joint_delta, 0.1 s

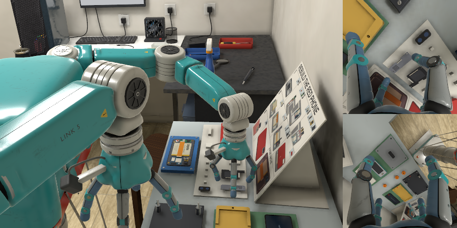R joints 102 95 -70 128 121 -97 -33, 316 -329 285, 0 0 -100, 0 100 0, 126, tips 0 -73 123, 72 0 123, 0 72 123, -72 0 123. L joints 85 29 -81 71 -88 78 -129, 531 77 48, -1 -5 -100, -99 12 0, 69, tips 0 41 123, 94 0 111, 0 -41 123, -96 0 109. Torso joints 416. Base. Camera 410 -782 687, -4 89 -45, 100 2 -5

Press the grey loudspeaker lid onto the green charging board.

R500500500500500500499500 L499501499504498498504501i503500497m500500500r499500499
